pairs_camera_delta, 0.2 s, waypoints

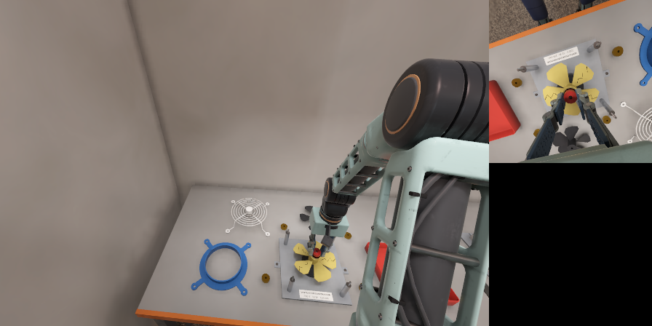R 252 301 696, 0 81 59, -99 -7 10, 27. Base. Camera 1574, 0 -81 -58

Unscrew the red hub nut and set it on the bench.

position x=+0 y=+1 z=+1 rotation rx=-0.5 ry=-24.3 rz=-17.5 grip=-8 | base forward=+0 left=+0 turn_left=+0.0
